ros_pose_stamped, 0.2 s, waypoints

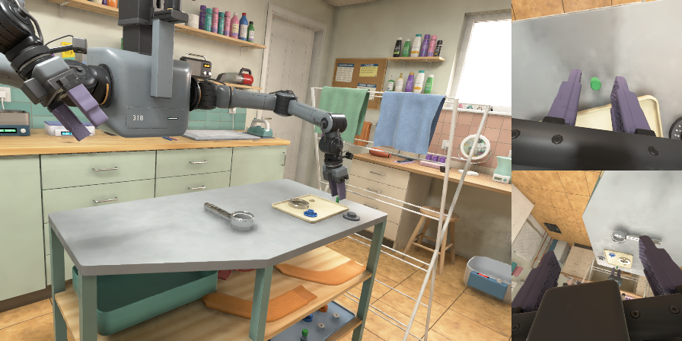R 410 -359 288, 38 51 -77, -91 8 -40, 94. L 546 522 35, 15 31 -94, 90 -44 0, 36. Base. Camera 1056 -628 380, -62 75 -23, 76 65 10
right_pose: {position: {x: 0.4097, y: -0.3591, z: 0.2879}, orientation: {x: -0.678, y: 0.653, z: 0.039, w: 0.335}}
right_gripper: {position: 0.0940}
left_pose: {position: {x: 0.5461, y: 0.5216, z: 0.0354}, orientation: {x: -0.836, y: -0.521, z: -0.150, w: 0.091}}
left_gripper: {position: 0.0360}
base: {forward: 0.0000, left: 0.0000, turn_left: 0.000}

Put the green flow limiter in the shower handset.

left_pose: {position: {x: 0.5451, y: 0.5216, z: 0.0284}, orientation: {x: -0.836, y: -0.520, z: -0.150, w: 0.092}}
